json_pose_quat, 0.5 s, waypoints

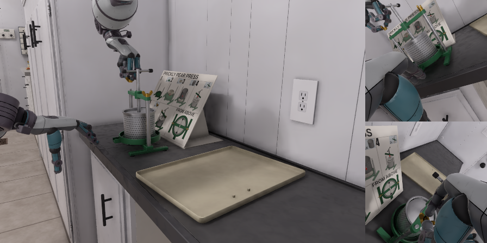R 638 170 242, -2 -1 -100, 26 -97 0, 0, tips 24 43 133, 27 73 135, 9 55 79. L 405 0 36, 34 16 -93, -84 -39 -38, 119, tips 21 14 152, 30 -130 154, 6 -130 154. Camera 315 -884 338, 46 86 -23, 88 -47 0
{"right": {"position": [0.638, 0.170, 0.242], "rotation": [0.004, 0.991, 0.130, -0.009], "gripper": 0.000, "thumb": [0.024, 0.043, 0.133], "index": [0.027, 0.073, 0.135], "middle": [0.009, 0.055, 0.079]}, "left": {"position": [0.405, 0.000, 0.036], "rotation": [0.161, -0.828, 0.527, -0.104], "gripper": 0.119, "thumb": [0.021, 0.014, 0.152], "index": [0.030, -0.130, 0.154], "middle": [0.006, -0.130, 0.154]}}

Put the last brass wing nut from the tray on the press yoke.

{"right": {"position": [0.637, 0.172, 0.224], "rotation": [-0.002, 0.991, 0.132, -0.001], "thumb": [0.024, 0.047, 0.132], "index": [0.027, 0.070, 0.134]}, "left": {"rotation": [0.161, -0.828, 0.527, -0.105], "thumb": [0.021, 0.013, 0.152]}}
